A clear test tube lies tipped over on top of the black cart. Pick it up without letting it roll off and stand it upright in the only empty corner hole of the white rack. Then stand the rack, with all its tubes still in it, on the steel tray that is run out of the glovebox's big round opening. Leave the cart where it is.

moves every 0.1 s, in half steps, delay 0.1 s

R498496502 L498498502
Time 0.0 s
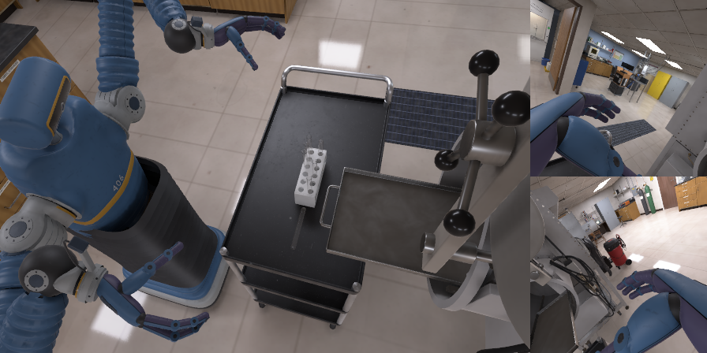C559 R448658288583538541537517409116t515473639i523611642m506611642r489611637e339703205 L486656441581535453447511416116t515527639i523389642m506389642r489389637e368620548

L498498504
L499500508
L502502514502500502500
L507506525505502507500
L510510533507502509500
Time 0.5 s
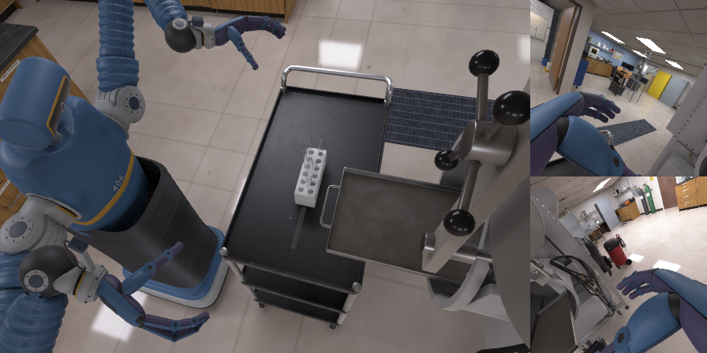C559 R448658288583538541537517409116t515473639i523611642m506611642r489611637e339703205 L486657443581537454447511416116t515527639i523389642m506389642r489389637e367622550

L512514542507504511500e495536530
L513518548509506511500e496546536
L516526552511508513500e496552540
L518532554510510515500e496558540
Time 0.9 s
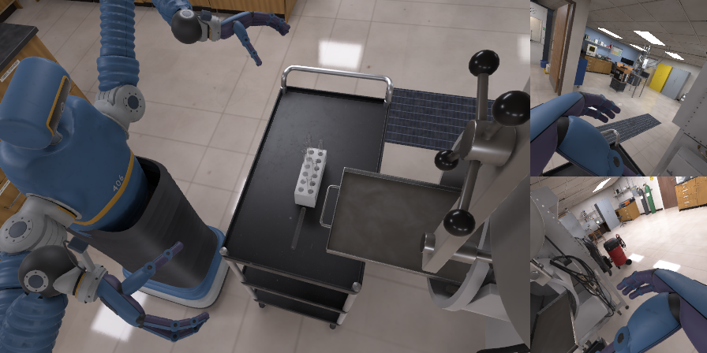C559 R448658288583538541537517409116t515473639i523611642m506611642r489611637e339702205 L489661451576546453443511419116t515527639i523389642m506389642r489389637e365632558

L518538554510512515500e497566542
L518542552512516515500e499572542
L519548546514520516500e506578541
L522554541512524515500e512584540
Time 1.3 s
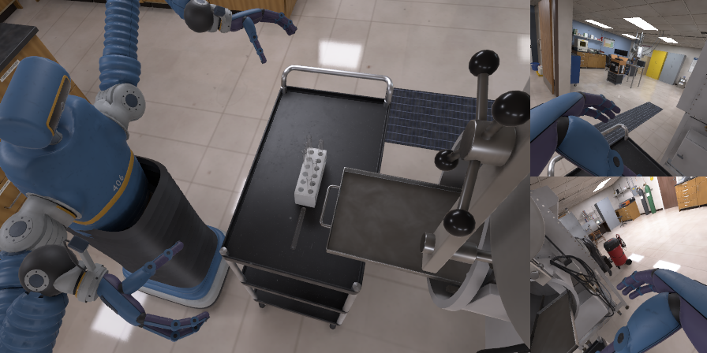C559 R448658288583538541537517409116t515473639i523611642m506611642r489611637e339703205 L493671462564558450433511426116t515527639i523389642m506389642r489389637e365647567

L522558535513526513500e518588538
L521560526513530509500e522588535
L523564515513534507500e531590530
L524564505511536505500e538592524
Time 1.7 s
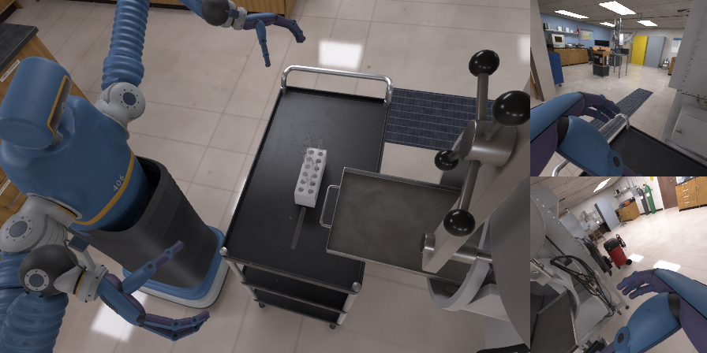C559 R449657288583538541537517409116t515473639i523611642m506611642r489611637e339702205 L497685468548568444418510443116t515527639i523389642m506389642r489388637e368666575

L523564494512538501500e542594519
L524560487512538497500e545586513
L525558477511538495500e549580507
L523552470511538493500e554576502
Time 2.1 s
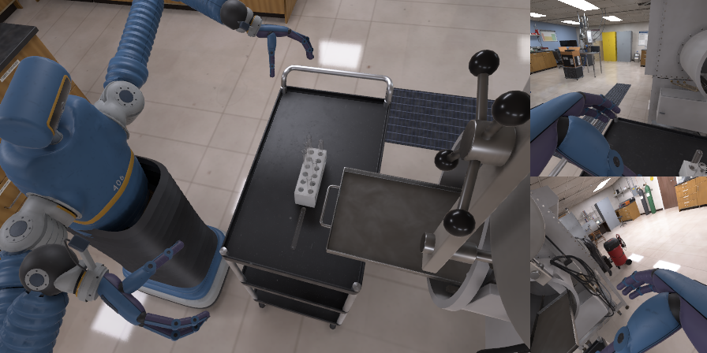C559 R449658288583538541537517409116t515473639i523611642m506611642r489611637e339703205 L502699467531573439406513469116t515527639i523389642m506389642r489388637e377684578

L522548464511536489500e555570498
L522544460509534487500e553558494
L521540458509532487500e553554492
L519534458507528487500e551550490
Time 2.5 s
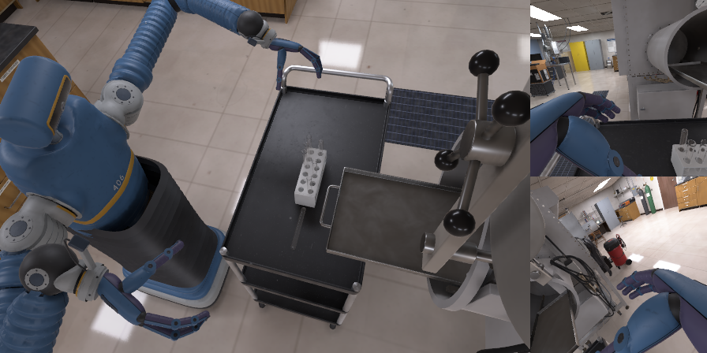C559 R449658288583538541537517409116t515473639i523611642m506611642r489611637e339703205 L507710459520576438403522496116t515527639i523389642m506389642r489388637e388697577

L517528460507526487500
L514526463507522489500
L512520467505518489500
L509514471503514490500
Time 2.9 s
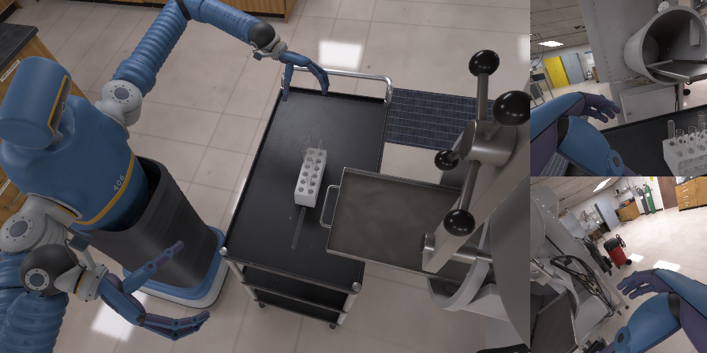C559 R449658288583538541537517409116t515473639i523611642m506611642r489611637e339703205 L510717451515578439406530515116t515527639i523389642m506389642r489388637e396703575

L505508476503512492500
L502504484503508494500
L501500492
hold
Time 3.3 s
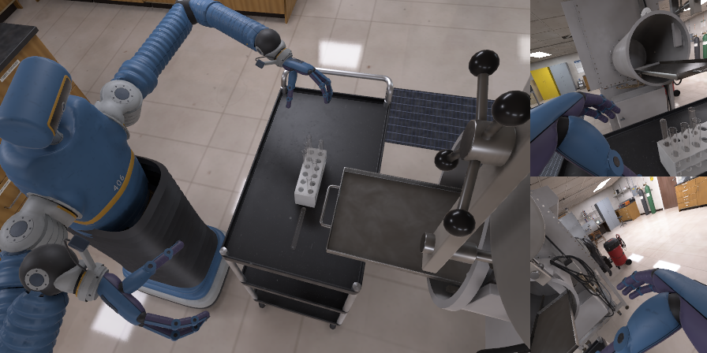C559 R449658288583538541537517409116t515473639i523611642m506611642r489611637e339703205 L512719447515578440409534522116t515527639i523389642m506389642r489388637e400705573

hold
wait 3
L494494497
hold
L496494500
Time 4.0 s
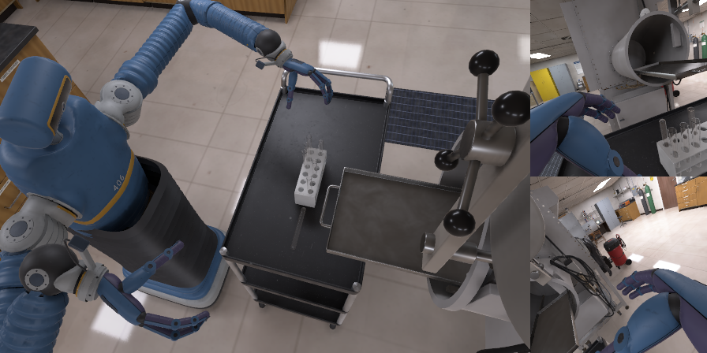C559 R449658288583538541537517409116t515473639i523611642m506611642r489611637e339703204 L512719447515578440409535522116t515527639i523389642m506389642r489388637e400705573

hold
hold
R498500502498500500500
R507514511492494501500t500503501i500496500m500496500r500496500 Lt500497501i500504500m500504500r500504500
R516530522483488504500t500506502i500493500m500493500r500493500 Lt500494502i500507500m500507500r500507500
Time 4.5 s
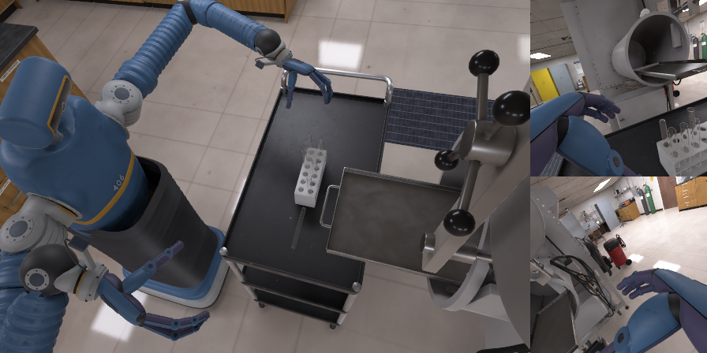C559 R449658289583539541538516409116t515473639i523611642m506611642r489611637e340703205 L512719447515578440409534522116t515527639i523389642m506389642r489389637e399705573

R523544531477484506500t500509502i500490500m500490500r500490500 Lt500491502i500510500m500510500r500510500
R526550537473482505500t500510501i500490500m500489500r500489500 Lt500492501i500505500m500505500r500505500
R530554540473480507500t500509503i500489500m500489500r500489500 Lt500494500i500505500m500505500r500505500
R530554541473480507500t500509501i500489500m500489500r500489500 Lt500496501m500501500r500504500
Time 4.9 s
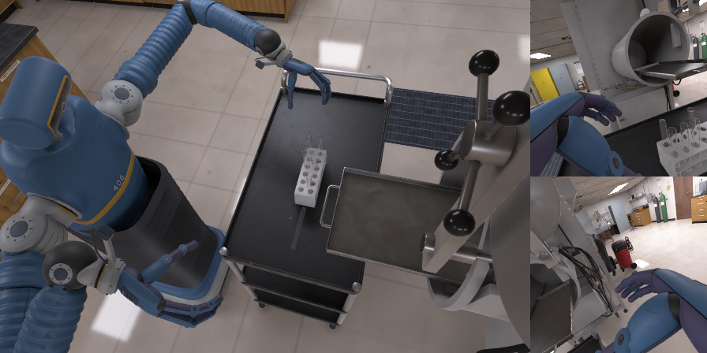C559 R454669296576549543548502412099t515484641i523599642m506599642r490599637e346706206 L512719447515578440409534522103t515517641i523399642m506398642r490398637e400705573

R530554541471480507500t500512501i500489500m500489500r500490500 Lt500488503i500508501m500505500
R529554543471480507500t500512500i500489500m500489500r500489500 Lt499500500i500502500m500502500
R530554541471480507500t500505499i500489500m500489500r500489500 Lt500503499
R530554541471480507500t500503500i500490500m500490500r500489500
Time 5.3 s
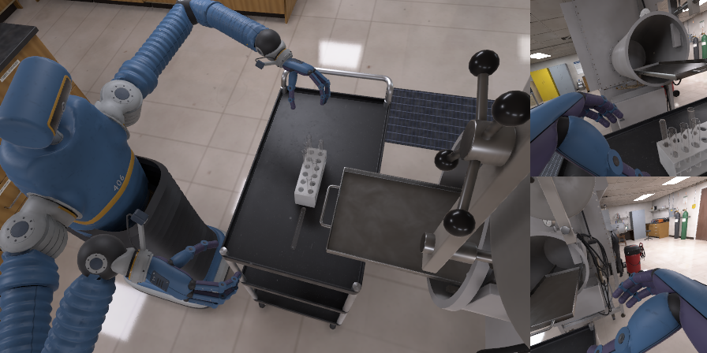C559 R460681305567562542561488421072t515497643i523584642m506585642r490585637e355708208 L512719447515578440409534522092t515510642i523404643m506402642r490402637e399705573

R530556541471480507500t500504498i500495500m500495500r500495500 Li500499500
R529556543471480507500t500507499i500497500m500496500r500497500e545506515
R531556544471480507500t500506500e548508517
R531554544473480507500t500504501m500499500e550510520
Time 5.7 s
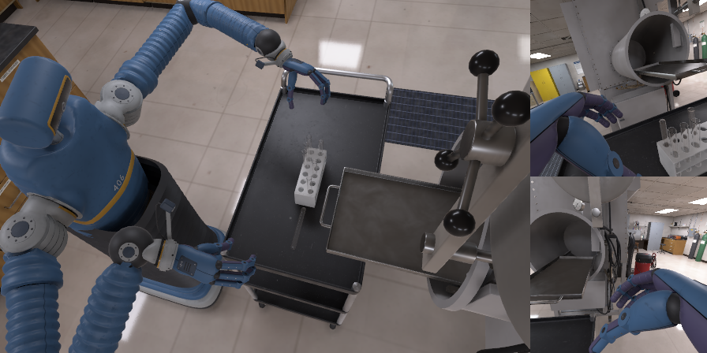C559 R467694314557574536572475435061t515501643i523577642m506577642r490578637e364710212 L512719447515578440409534522098t515515641i523402642m506402642r490402637e399705573

R533562546473480507500t500505501
R533566548473480509500i500498500m500499500
R533572548477482512500t500507501i500495499m500497499
R533570546481486512500t500501500i500500499m501500500
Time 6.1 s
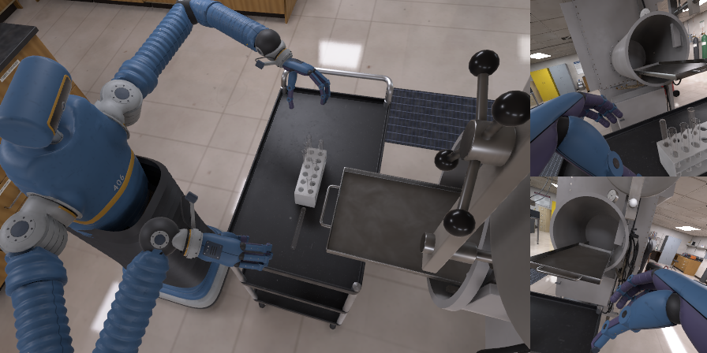C559 R474709324547584528582469452054t515506644i523575642m506575642r490577637e376713217 L512719447515578440409534522098t515515641i523402642m506402642r490402637e399705573

R531572546485486512500i500502500m500501500
R531572546485488512500
R533574546487488513500
R533574546487488513500
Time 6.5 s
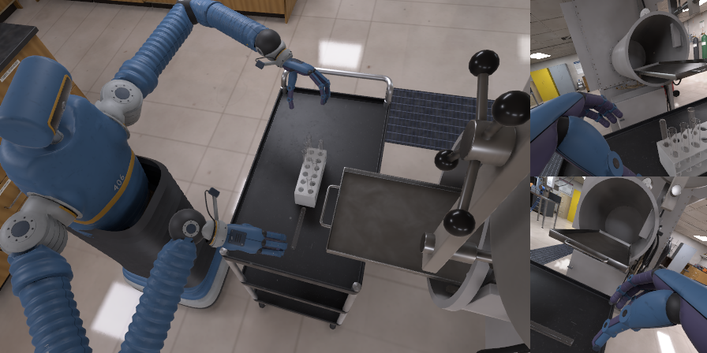C559 R481725333537591521589472464054t515507644i523576642m506576642r490577637e388717224 L512719447515578440409534522098t515515641i523402642m506402642r490402637e399705573

R531574544487488513500
R529570543487490513500
R528562539487490511500
R523550533489492509500
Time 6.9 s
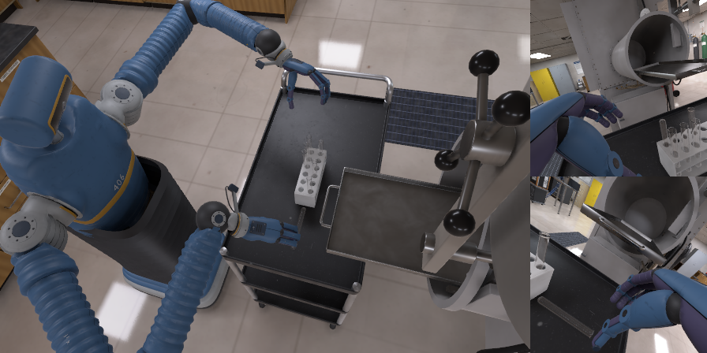C559 R487742343526595514594478474054t515507644i523576642m506576642r490577637e398721232 L512719447515578440409534522098t515515641i523402642m506402642r490402637e399705573

R512528517
R502508504498498500500
hold
hold
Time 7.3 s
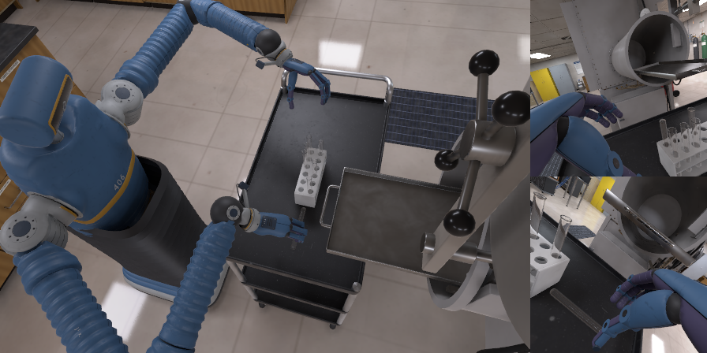C559 R490747346523597511595480478054t515507644i523576642m506576642r490577637e401722234 L512719447515578440409534522098t515515641i523402642m506402642r490402637e399705573

hold
hold
hold
R496492498
hold
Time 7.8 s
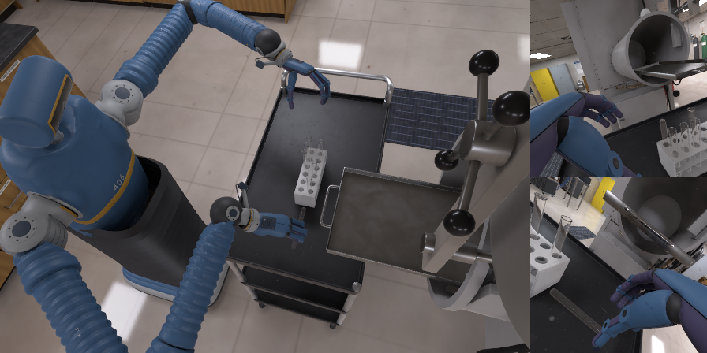C559 R490747346523597511595480478054t515507644i523576642m506576642r490577637e401722234 L512719447515578440409534522098t515515641i523402642m506402642r490402637e399705573

R496494498
hold
hold
R508514499501498510500t500503500i500497500m500497500r500496500
R522534500500498520500t500506500i500493500m500493500r500493500
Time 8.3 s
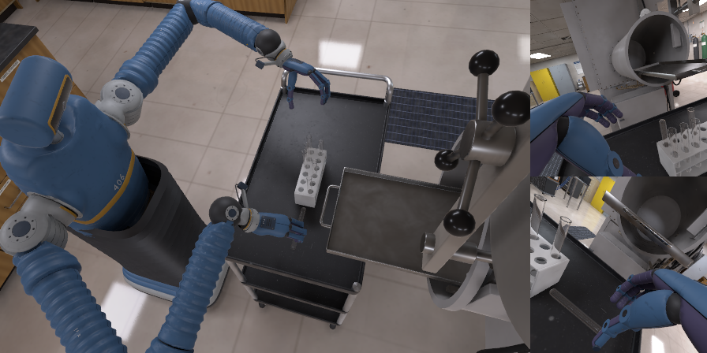C559 R490748346521597511596482479053t515507644i523576642m506575642r490576637e401722235 L512719447515578440409535522098t515515641i523402642m506402642r490402637e399705573

R530550501499498528500t500510500i500490500m500490500r500490500
R532556502499498528500t500504501i500498500m500499500r500495500
R520554500498498518500t500516501i499492498m500496499r500495500
R506546499499498508500t500502500i500498500m500498500r500498500
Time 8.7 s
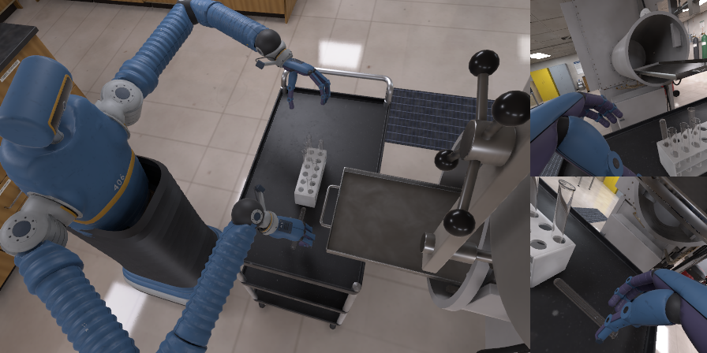C559 R495760346503599510598499480036t515517645i523568642m506569642r490568637e406724240 L512719447515578440409534522098t515515641i523402642m506402642r490402637e400705573

R498532498t500503500i500498500m500498500r500498500
R498518498t500515500i499491499m500494499r500499500
Rt500498499i500499500m500498500
Rt500496499
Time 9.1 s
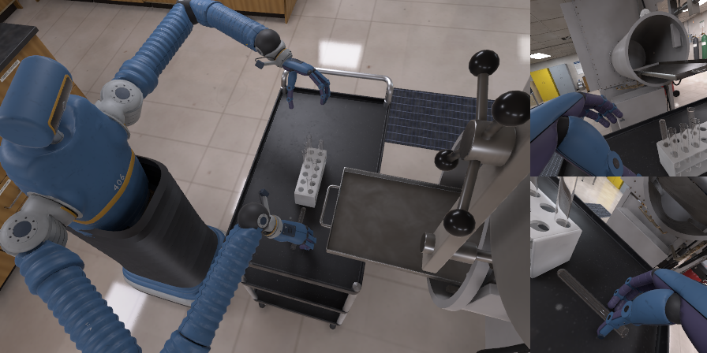C559 R495765346502599511598500481020t515526645i522560641m506563641r490565637e406726240 L511719447515578440409535522098t515515641i523402642m506402642r490402637e399705573

Rt500491499
Rt500493500
R496500500t499494500m500501501
Rt500504500i500498501m500498501r500497500
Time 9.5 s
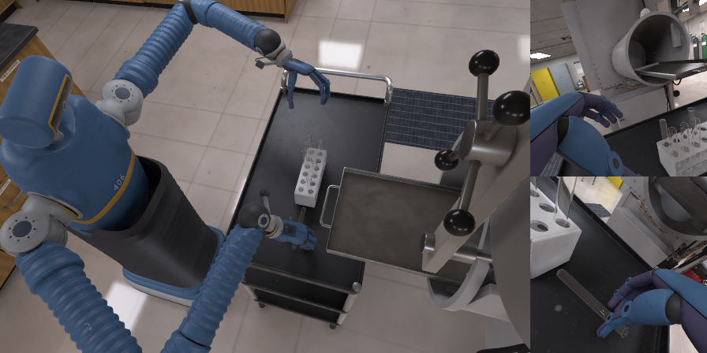C559 R496765346502599510598500481030t515519645i523564642m506563641r490565637e406727240 L512719447515578440409534522098t515515641i523402642m506402642r490402637e399705573

Rt500504500i500496501m500496501r500495500
Rr500495500
Rt500505500i500494500m500495500r500495500
Ri500494500m500495500r500495500
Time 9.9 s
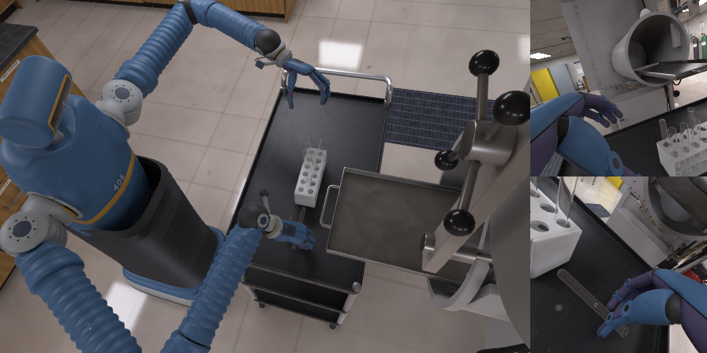C559 R496765346502599510598500481023t515521644i523560643m506559642r490560637e406727240 L512719447515578440409534522098t515515641i523402642m506402642r490402637e400705573

Rt500505500i500494500r500495500
Rt500505500i500494500m500496501r500495500
Rt500501500i500497499m500496500r500495500
Ri500499499m500496500r500495500
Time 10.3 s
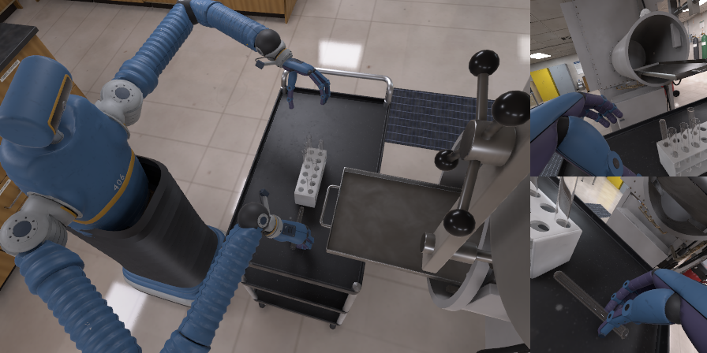C559 R496765346502599510598500481016t515523644i523554643m506554642r490553638e406727240 L512719447515578440409534522098t515515641i523402642m506402642r490402637e400705573

Rt500503500i500497499m500501500r500495500
Rt500508500i499495498m500501500
Rt500511500i499494498r500499500
R496496498t500510500m500499500r500499499
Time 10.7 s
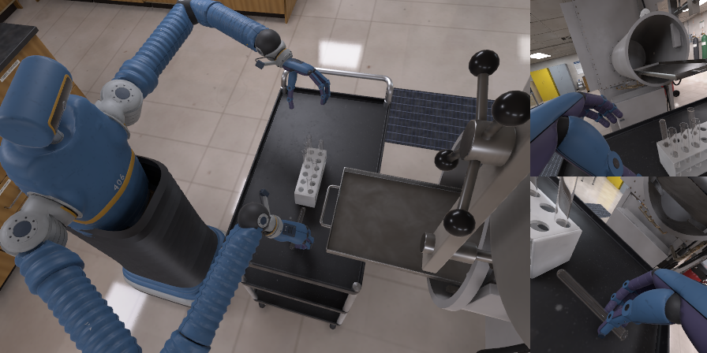C559 R496765346502599510598500481015t515523644i523553642m506553642r490550638e406727240 L512719447515578440409534522098t515515641i523402642m506402642r490402637e400705573

R496486498t500509500r500498499
R497470494
R495452487m500499499
R492446483
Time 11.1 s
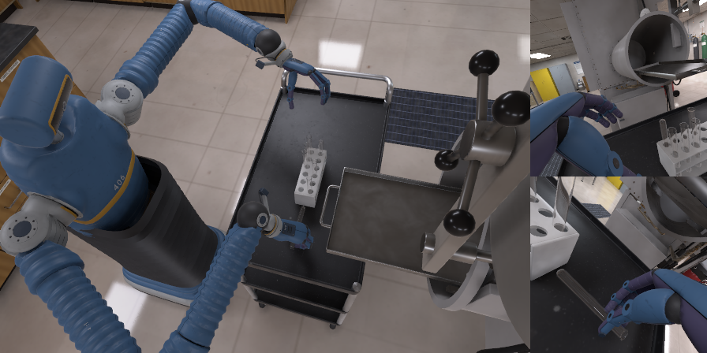C559 R495760345502599510598500481014t515524644i523554643m506553642r489551638e406724239 L512719447515578440409534522098t515515641i523402642m506402642r490402637e399705573

R492450483
R495464487
R497480494
hold
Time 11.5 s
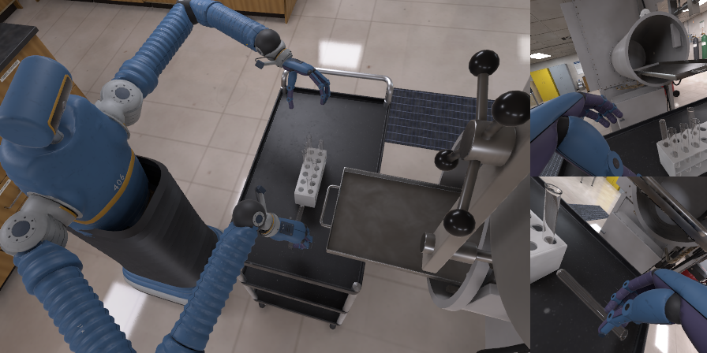C559 R495753343502599510598500481014t515524644i523554643m506553641r489551638e404720237 L512719447515578440409534522098t515515641i523402642m506402642r490402637e399705573

hold
hold
R491486509490496497500
R486474521481490494500
R480464532475484491500
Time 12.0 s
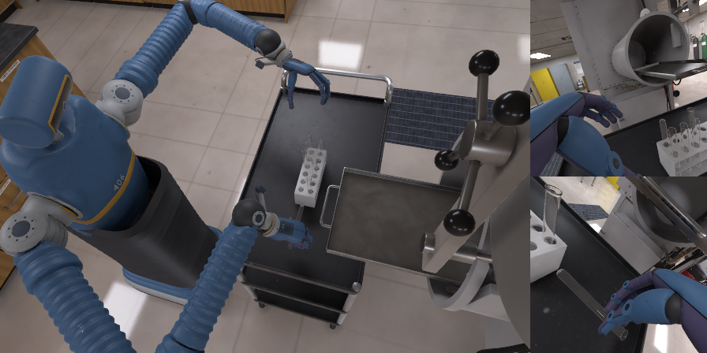C559 R494751344503600506598498483014t515524644i523554643m506553641r489551638e407717239 L512719447515578440409534522098t515515641i523402642m506402642r490402637e399705573

R476462536471482491500
R474460535469482491500
R474460537469480493500
R476460536469480491500
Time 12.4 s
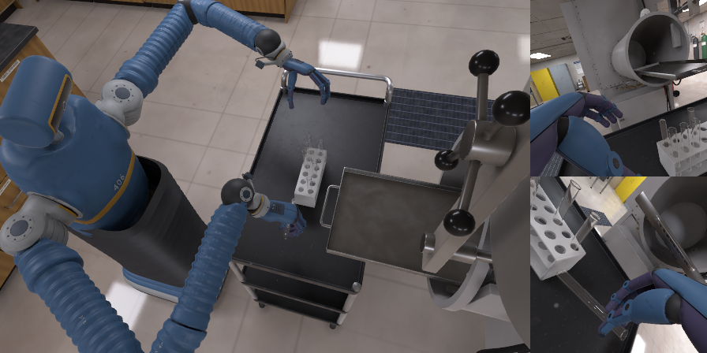C559 R490744350510598486599489497014t515524644i523554643m506553641r489551638e413707245 L512719447515578440409534522098t515515641i523402642m506402642r490402637e399705573

R474462537467480490500
R474462535467482490500
R474460535469482491500
R476462536469482491500
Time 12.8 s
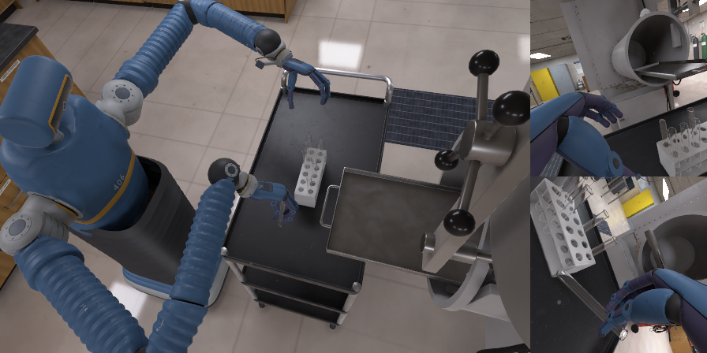C559 R485736357521591465598483514014t515524644i523554643m506553641r489551638e419696252 L512719447515578440409534522098t515515641i523402642m506402642r490402637e400705573

R478464534469480491500
R484468534469480491500
R493470531469482491500
R503476530469482491500t499508500r500497498
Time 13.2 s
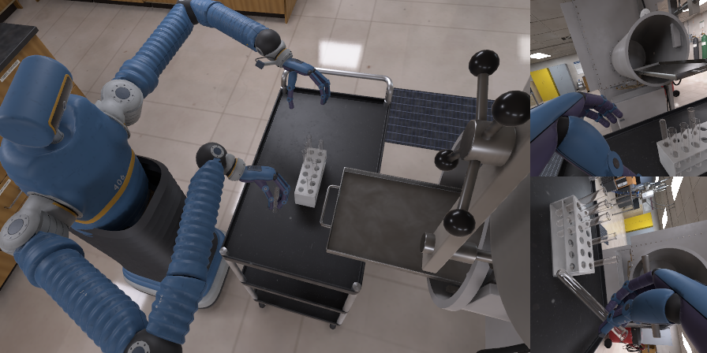C559 R483729363533580449593482532014t515524644i523554643m506553641r489551638e423684261 L512719447515578440409534522098t515515641i523402642m506402642r490402637e400705573

R509478529469480491500
R511480527469480491500
R513480526469482491500
R513480526469482491500e511452544
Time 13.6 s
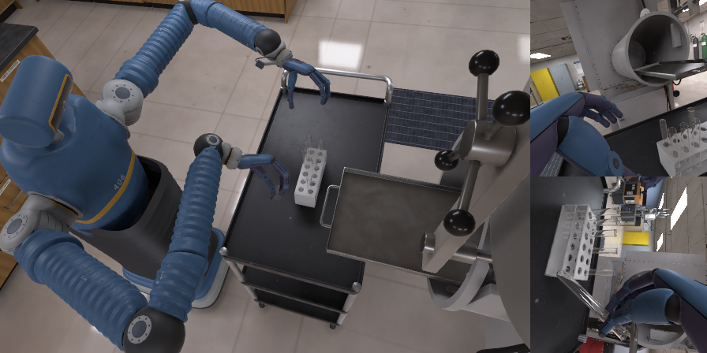C559 R486724369546564438586485548014t515524644i523554643m506553641r489550637e426675269 L512719447515578440409534522098t515515641i523402642m506402642r490402637e400705573

R513480528469480491500e502424551
R513482528469480491500e500424552
R513480526469480491500e501444544
R513482524469480491500e504464539
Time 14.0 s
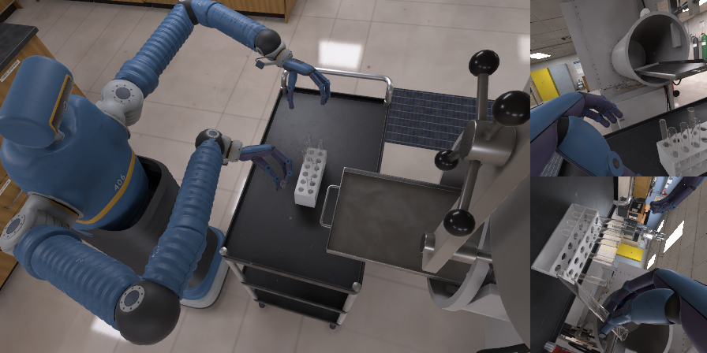C559 R490720375559544432578492562014t515524644i523554643m506553641r489550637e426660279 L512719447515578440409535522098t515515641i523402642m506402642r490402637e400705573

R516482522469480491500e504470537
R515482524469480491500
R516484522471482491500
R520498520475484491500
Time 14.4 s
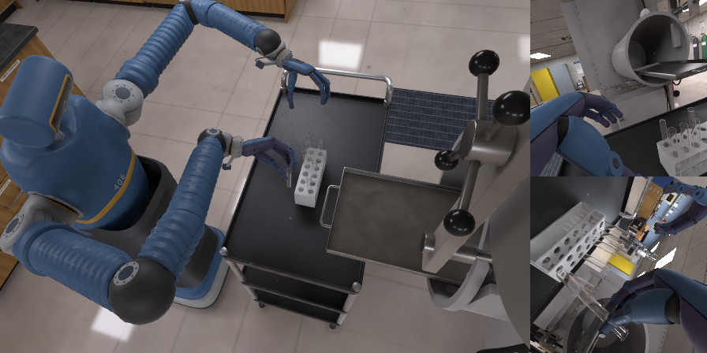C559 R494715380571524434568503573014t515524644i523554643m506553641r489550637e426653285 L512719447515578440409534522098t515515641i523402642m506402642r490402637e400705573

R527510515479486492500e506478541
R525520509484490496500e501466546
R520516504490494497500e502476538
R510508501
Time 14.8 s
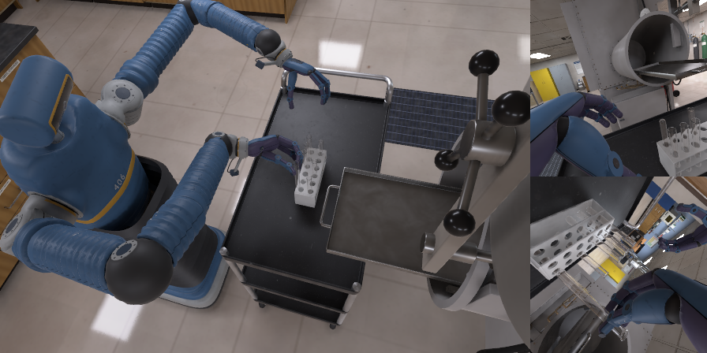C559 R500718383577511437562511578014t515524644i523554643m506553641r489550637e426647293 L512719447515578440409534522098t515515641i523402642m506402642r490402637e400705573

R502502498
hold
hold
hold
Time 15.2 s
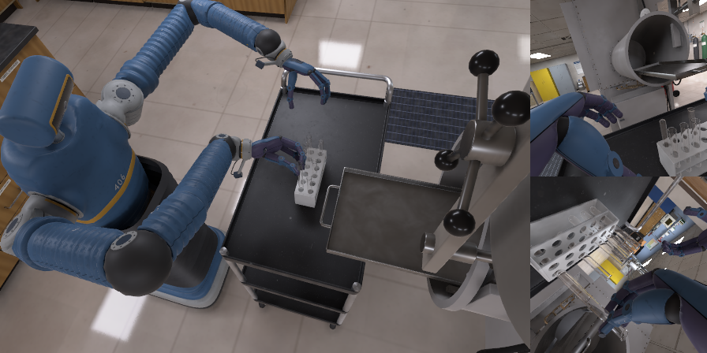C559 R501719383577511438561511578014t515524644i523554643m506553641r489550637e426647293 L512719447515578440409534522098t515515641i523402642m506402642r490402637e400705573

hold
R496502500
R496508500
R496514500
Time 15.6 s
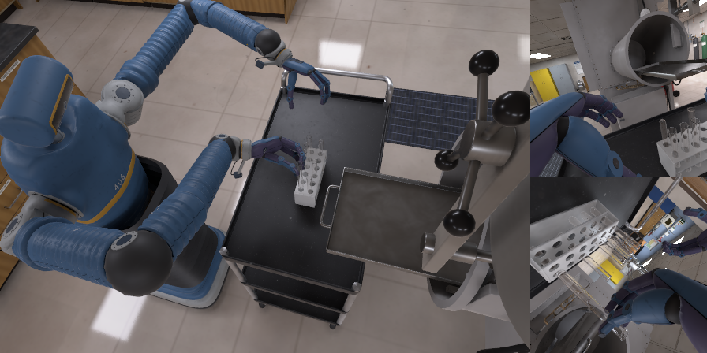C559 R501720384577511438561511578014t515524644i523554643m506553641r489550637e426648293 L512719447515578440409534522098t515515641i523402642m506402642r490402637e400705573

R496518498
R496532498
R498544498
R498552500
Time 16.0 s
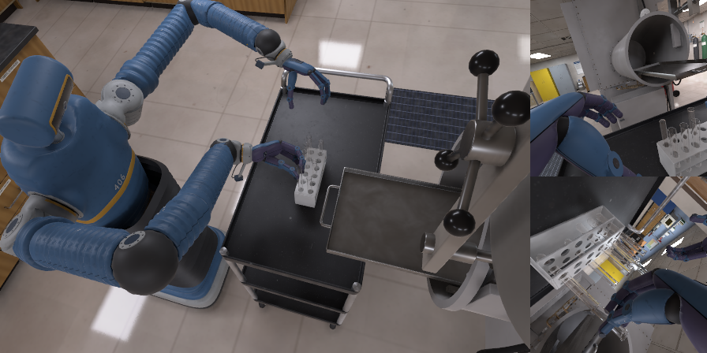C559 R501727383577511438562511578014t515524644i523554643m506553641r489550637e429652295 L512719447515578440409534522098t515515641i523402642m506402642r490402637e400705573

R498548500
R496544500e521536510
R496534498e517532508
R496522498e513524507
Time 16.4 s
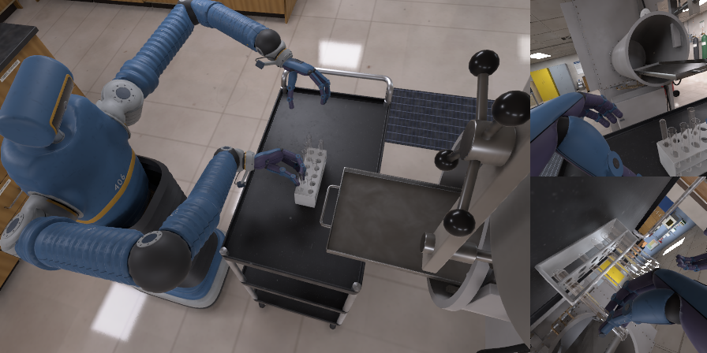C559 R501737384577511438561511578014t515524644i523554643m506553641r489550637e432658296 L512719447515578440409534522098t515515641i523402642m506402642r490402637e400705573

R496512498
R498504500
hold
hold
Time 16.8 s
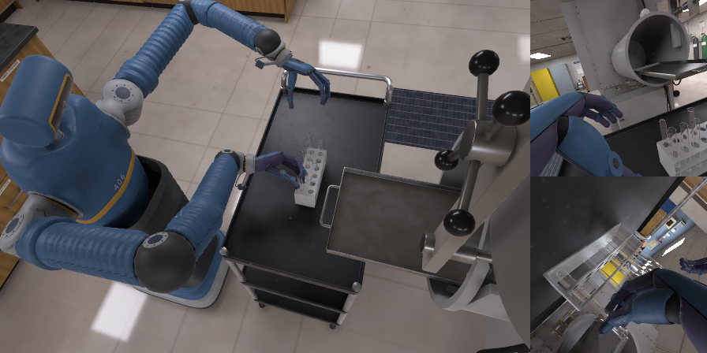C559 R501739384577511438561511578014t514524644i523554643m506553641r489550637e433659297 L512719447515578440409534522098t515515641i523402642m506402642r490402637e400705573

hold
Rt500504500i500498499m500500501r500499499
Rt499500500i500499500m500499500r500499500
Rt500499500i500501500m500501500r500501500
Rt500499500
Rt500499500i500501500m500502500r500501500
Rt500499500i500501500m500502500r500502500
Rt500495500i500506500m500505500r500505500
Rt500492500i500511499m500510500r500511500
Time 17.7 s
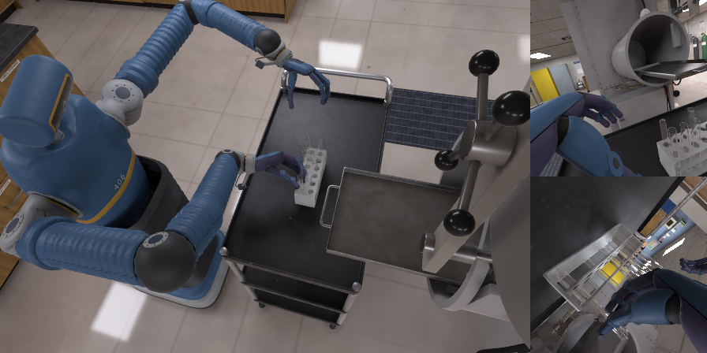C559 R501739384577511438561511578019t514522644i523556643m506556642r489553638e433659297 L512719447515578440409534522098t515515641i523402642m506402642r490402637e400705573

Rm500509500r500511500
Rt500498500i500505500r500510500
Rm500502500
Rt500502500
